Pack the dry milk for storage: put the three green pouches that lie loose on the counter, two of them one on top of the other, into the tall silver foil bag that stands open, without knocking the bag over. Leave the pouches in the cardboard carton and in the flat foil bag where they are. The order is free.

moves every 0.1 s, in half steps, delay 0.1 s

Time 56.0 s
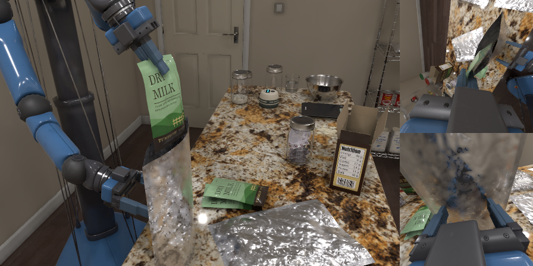C527 R467635418593521470469500405094e363604496 L476559423552585489417553518006e433536504

L505560504502502516500
L505560504505504515500
L504556506504504512500
L504554506504504512500
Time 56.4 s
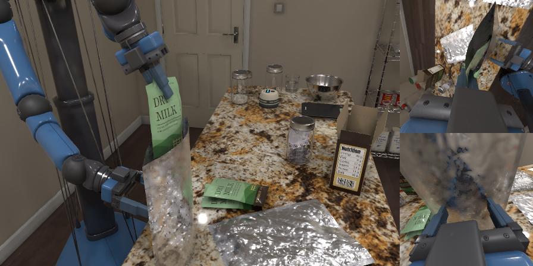C527 R467635418593521470469500405094e363604496 L477572424541591491412542521006e437542505

L503552508502504510500
L503548508503502508500
L503546508503502508500
L502542505501502507500
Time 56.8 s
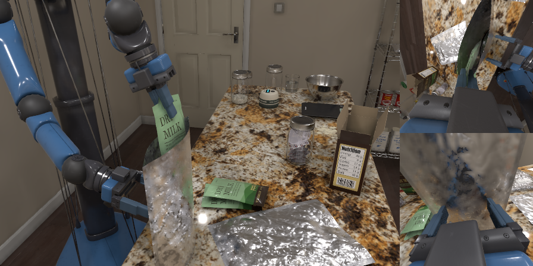C527 R467635418593521470469500405094e363604496 L478584426534594492410535524006e440548506

L502536505502502505500
L500526504
L500518504501502503500
L499510502
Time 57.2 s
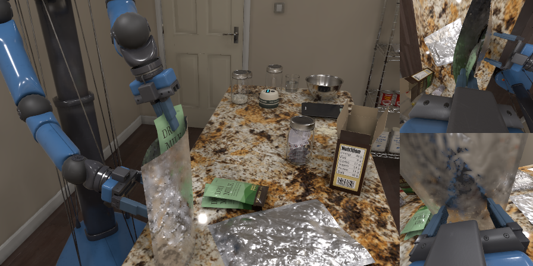C527 R467635418593521470469500405094e363604496 L478591427531595493409531526006e441551507

L500502500
hold
hold
hold
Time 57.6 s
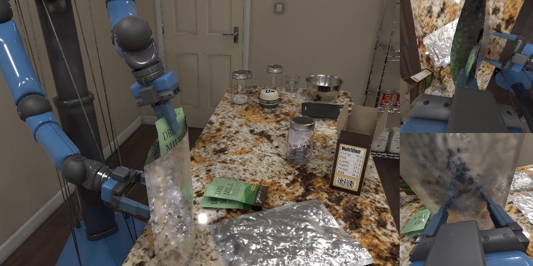C527 R467635418593521470469500405094e363604496 L478592427530595493409531526006e441551507

hold
hold
L499498502
hold
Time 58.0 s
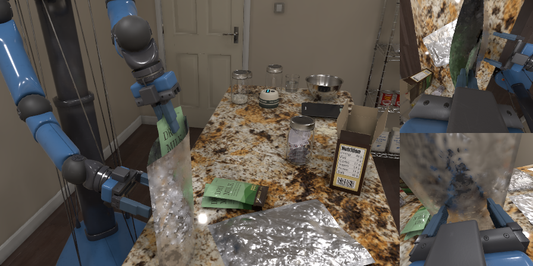C527 R467635418593521470469500405094e363604496 L478592427530595493409531526006e441551507

hold
hold
hold
hold
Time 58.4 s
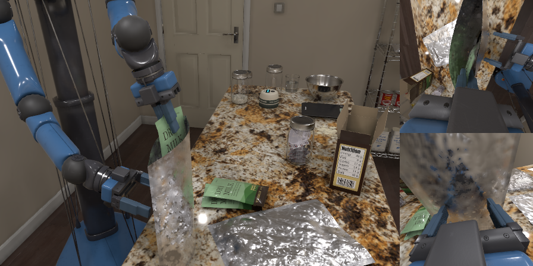C527 R467635418593521470469500405094e363604496 L478592427530595493409531526006e441552507

hold
hold
hold
hold
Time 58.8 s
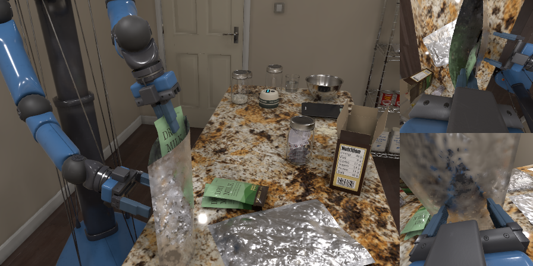C527 R467635418593521470469500405094e363604496 L478592427530595493409531526006e441552507

hold
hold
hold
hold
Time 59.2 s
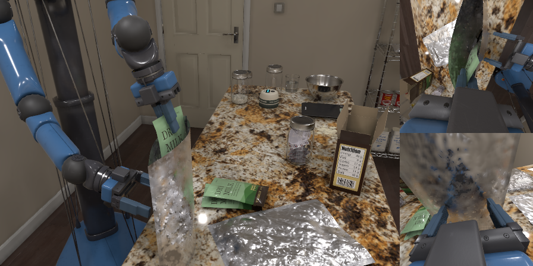C527 R467635418593521470469500405094e363604496 L478592427530595493409531526006e441552507

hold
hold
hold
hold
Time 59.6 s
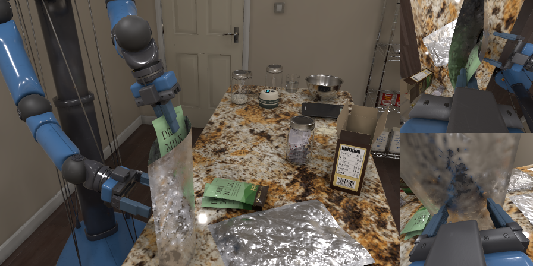C527 R467635418593521470469500405094e363604496 L478592427530595493409531526006e441552507

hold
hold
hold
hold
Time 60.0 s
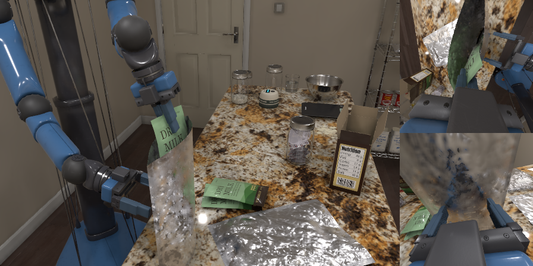C527 R467635418593521470469500405094e363604496 L478592427530595493409531526006e441552507

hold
L500498500500500500511
L502498501
L502498501
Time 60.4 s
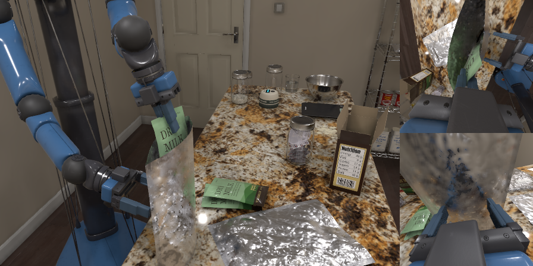C527 R467635418593521470469500405094e363604496 L478592426530595493409531527006e441551507

L504500500
L504498500
L502488501
L498474504
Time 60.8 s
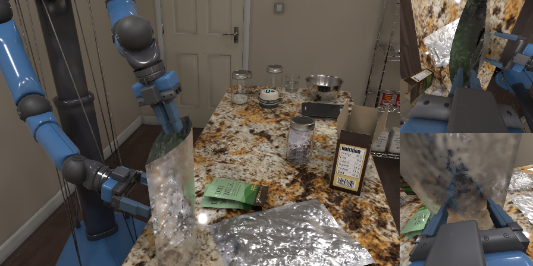C527 R467635418593521470469500405094e363604496 L479592426530595493409531527017e442550507

L495458507499500497500
L494446510497500497500
L496448520494500493500
L499458528490500492503
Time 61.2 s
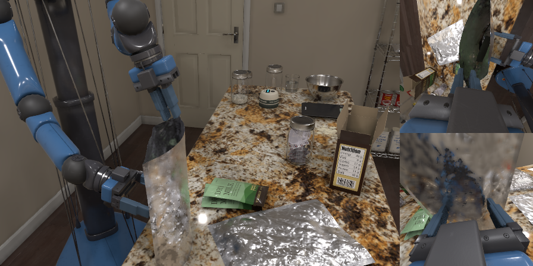C527 R467635418593521470469500405094e363604496 L478582428532594491409533526017e441551507

L502474538488500488500
L504486547483502484504
L507502557482502482500
L509516567484500480506
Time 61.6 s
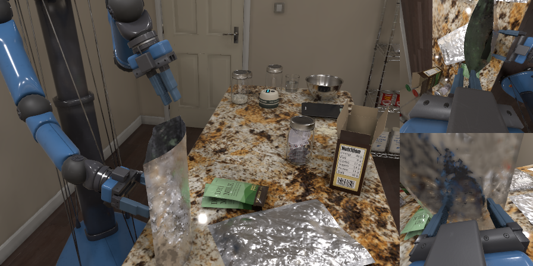C527 R467635418593521470469500405094e363604496 L479577437541589480413545522021e440567511

L510530576489498480500
L508540579494498482500
L510550580501496483500
L511560578504492484503
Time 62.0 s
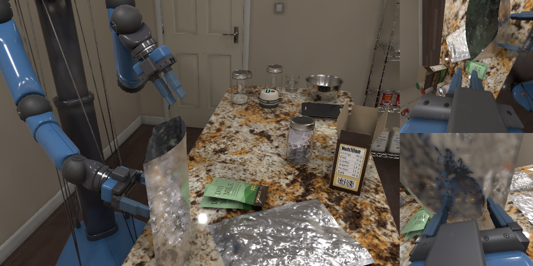C527 R467635418593521470469500405094e363604496 L481584453553581474420558518023e437589523

L511570574504492484500
L512578570506494485500
L513584562506496485500
L513586553504498486503
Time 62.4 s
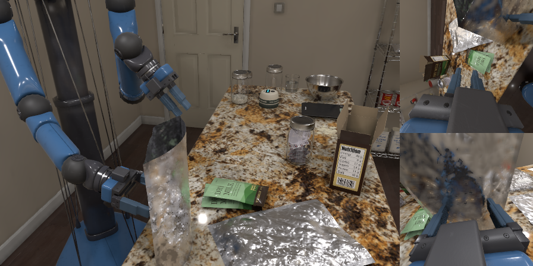C527 R467635418593521470469500405094e363604496 L483600469563575479427566516026e433606539

L513590547501498487500
L514592538501500487500
L516596530500502489500
L514598523499502491500
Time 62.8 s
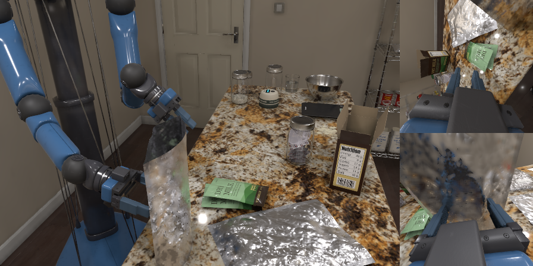C527 R467635418593521470469500405094e363604496 L487620479570568480434573517029e429617557

L516600518498504490500
L516600513498504490503
L515600511499504493500
L516596509499504493500
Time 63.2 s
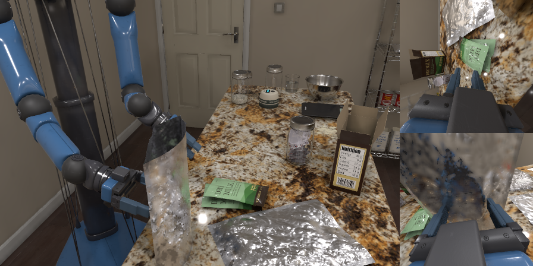C527 R467635418593521470469500405094e363604496 L490642482574563478439578517029e426622570

L515588506499504493500
L512578503498504495500
L508558501
L506536500499502497500
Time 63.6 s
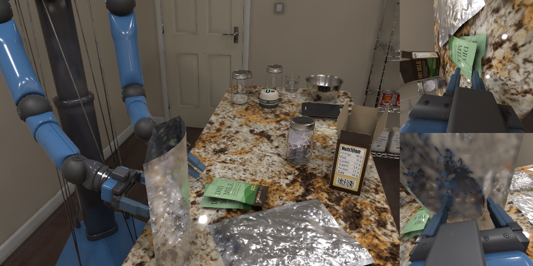C527 R467635418593521470469500405094e363604496 L493661484576559475443580518029e425623574

L502516501
L499504502
hold
hold
hold
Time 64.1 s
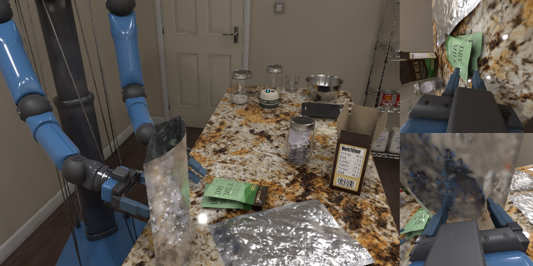C527 R467635418593521470469500405094e363604496 L494665484577559474444581518032e425623575

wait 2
L504502500498506495500
L508504501496512490500
L510508502494518484500
L513510501491522479500
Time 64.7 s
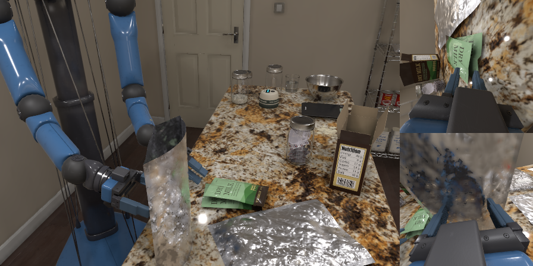C527 R467635418593521470469500405094e363604496 L495665483578555470448583519032e425623577

L518512499491522479500
L519512495492516484500
L522510490493510486500
L524508484495504491500
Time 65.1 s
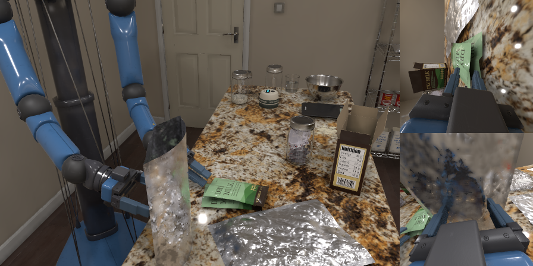C527 R467635418593521470469500405094e363604496 L499668483579542455464591520032e424624582

L529504482498500495500
L528500484
L522500488499500497500
L514500493
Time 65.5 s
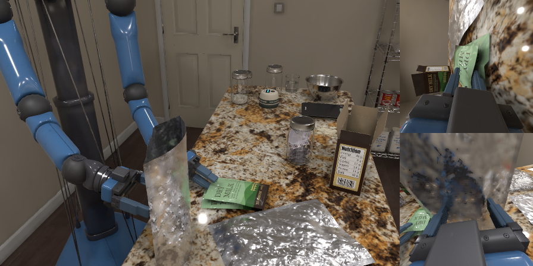C527 R467635418593521470469500405094e363604496 L505669479580537453469593519032e427623577

L506498496
hold
hold
L499500502500500500493
hold
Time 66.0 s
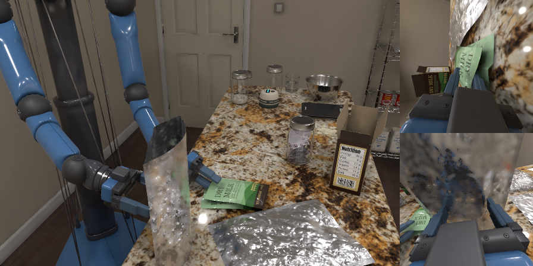C527 R467635418593521470469500405094e363604496 L506669478581536453469593518032e428623575

hold
L500498500500500500493
hold
L500500500500500500493
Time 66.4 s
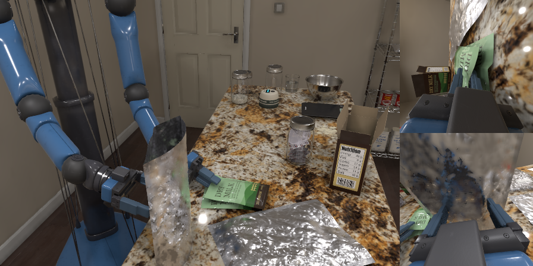C527 R467635418593521470469500405094e363604496 L506669478581536453469593518019e428623575

hold
L500498500500500500495
L500498500
L500500500500500500497
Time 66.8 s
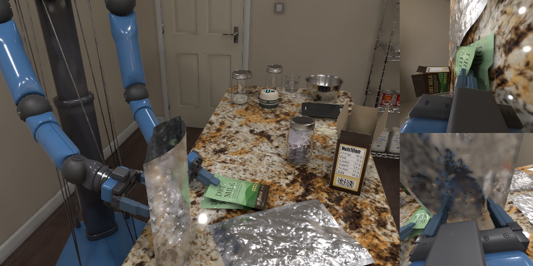C527 R467635418593521470469500405094e363604496 L506669478581536453469593518005e428623575

hold
hold
hold
hold
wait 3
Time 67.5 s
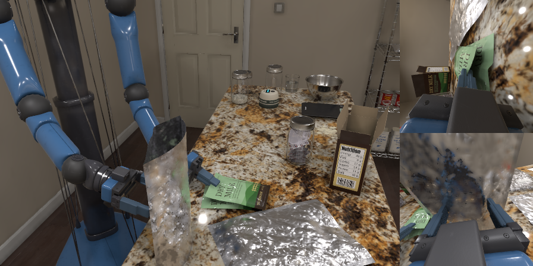C527 R467635418593521470469500405094e363604496 L506669478581536453469593518002e428623575

hold
hold
hold
hold
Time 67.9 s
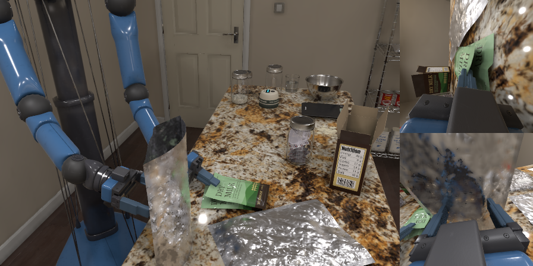C527 R467635418593521470469500405094e363604496 L506669478581536453469593518002e428623575

hold
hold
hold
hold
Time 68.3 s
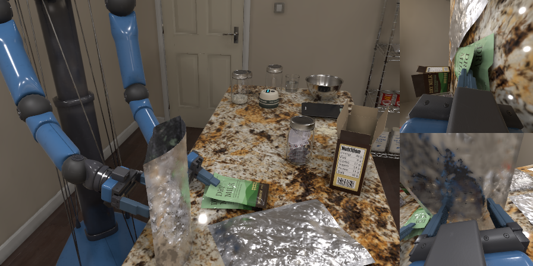C527 R467635418593521470469500405094e363604496 L506669478581536453469593518002e428623575

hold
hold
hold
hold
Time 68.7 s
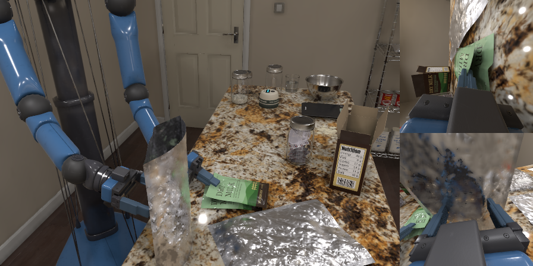C527 R467635418593521470469500405094e363604496 L506669478581536453469593518002e428623575

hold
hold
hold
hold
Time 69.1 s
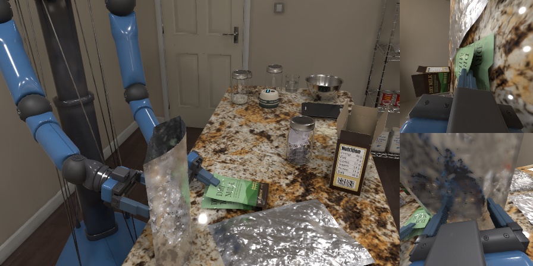C527 R467635418593521470469500405094e363604496 L506669478581536453469593518002e428623575

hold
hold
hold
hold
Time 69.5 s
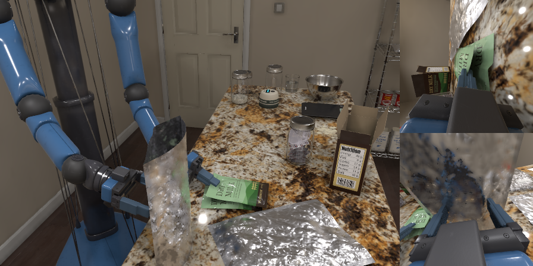C527 R467635418593521470469500405094e363604496 L506669478581536453469593518002e428623575

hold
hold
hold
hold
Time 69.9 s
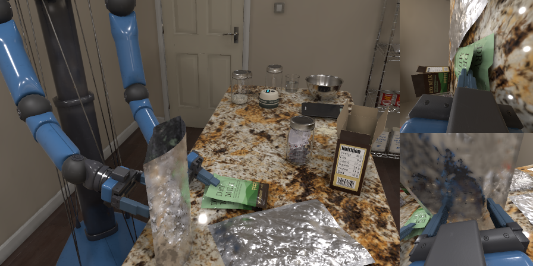C527 R467635418593521470469500405094e363604496 L506669478581536453469593518002e428623575

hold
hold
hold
L502490501500498504500
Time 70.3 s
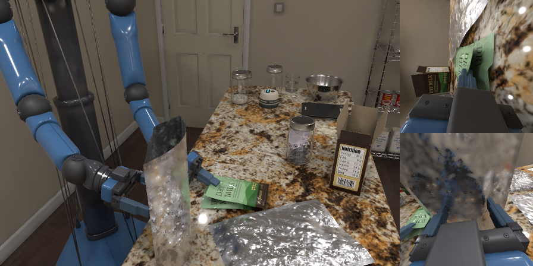C527 R467635418593521470469500405094e363604496 L506669478581536453469593518002e428623575

L504478500500498511500
L510464498500496520500
L512454496504494528500
L513446495504494532500
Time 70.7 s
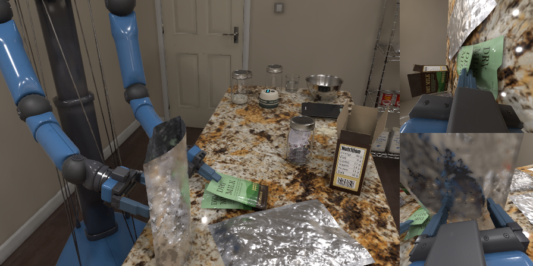C527 R467635418593521470469500405094e363604496 L508663478578545455459589518002e428623575

L515446495503492534500
L518446492503492534500
L519446491503494534500
L521444491502494531500
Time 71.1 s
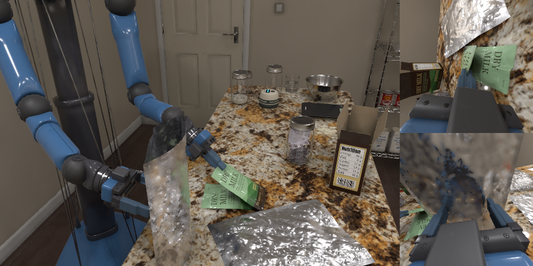C527 R467635418593521470469500405094e363604496 L512651477566564461437576517002e433621570

L525444493502494527500
L527440492503496523500
L530436491503496519500
L529430488501496513500
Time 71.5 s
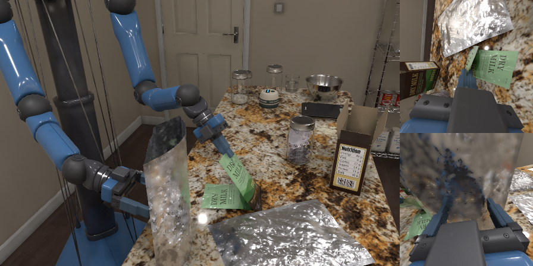C527 R467635418593521470469500405094e363604496 L517638474554576464423562516002e442616561

L528426490500498511500
L523418492
L518410492500500504500
L510404491500500504500
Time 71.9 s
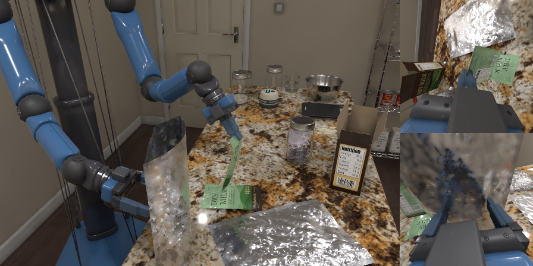C527 R467635418593521470469500405094e363604496 L523621472549580465419556515002e450609552

L505400493
L500398494498502504500
L497396492500502506500
L493394491500502506500
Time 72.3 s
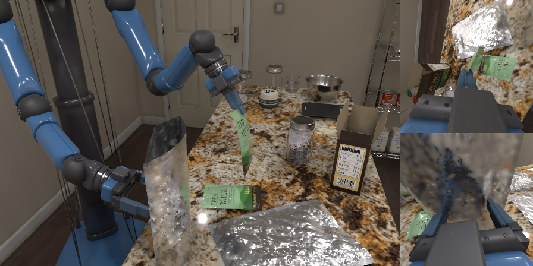C527 R467635418593521470469500405094e363604496 L524600471546581464417554516002e457600544

L489394489500504504500
L488396488497504503500
L486394486493504501500
L483396478490506498500
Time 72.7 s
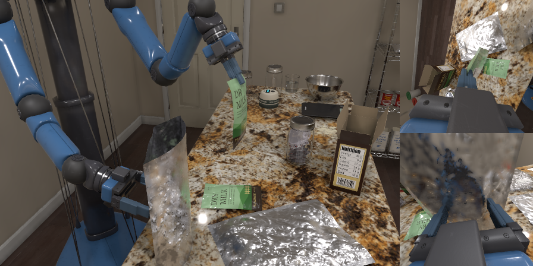C527 R467635418593521470469500405094e363604496 L522576468543582462416551517002e464588535

L479398472486506496500
L473406467486504496500
L467414460486504496500
L461426453488504497500
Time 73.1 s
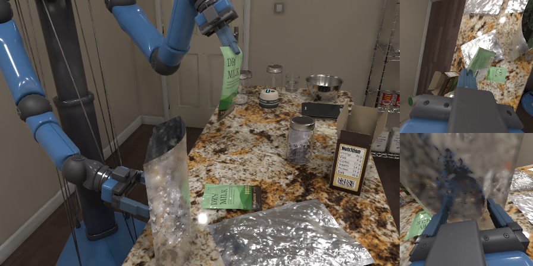C527 R467635418593521470469500405094e363604496 L517555461543577453418555515002e466576528

L456436449492504499500
L451452445497504503500
L448464442502502505500
L447478441508502508500
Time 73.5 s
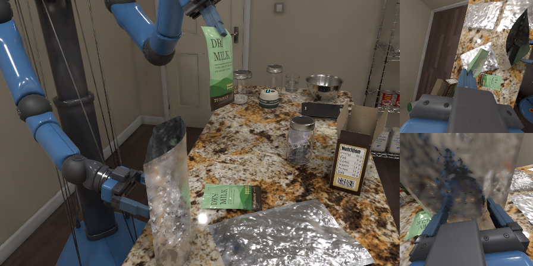C527 R467635418593521470469500405094e363604496 L507542450541576449418555515002e462566520

L444486442511500509500
L444492442513498510500
L442494441515500511500
L444494442511500509500
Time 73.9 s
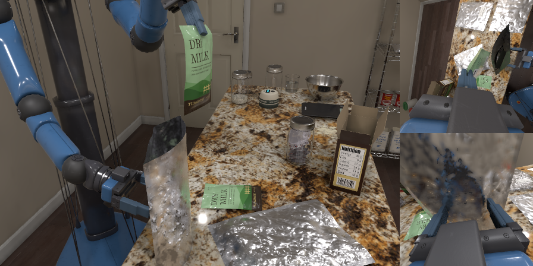C527 R467635418593521470469500405094e363604496 L495540436535583457414547520002e455553512

L446494443507500505500
L449496446503500503500
L453496450
L462494456
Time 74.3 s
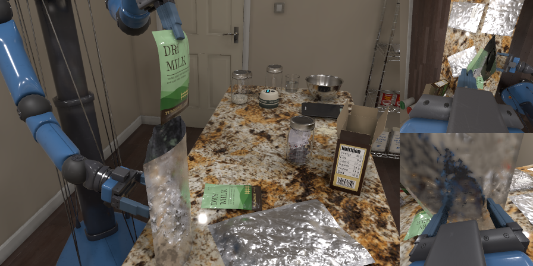C527 R467635418593521470469500405094e363604496 L483539423532587461412542522002e447539507

L468494463
L473496471
L479498478
L485498485
